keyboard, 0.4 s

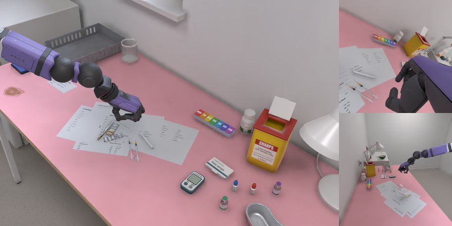R -101 807 938, 1 100 -1, 98 0 21, 2, tips 18 32 104, 18 63 105, 7 37 86, -9 31 78, -18 32 71. Base. Camera 1732, 3 63 77, 100 -4 0

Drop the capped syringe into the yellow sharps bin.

> f15
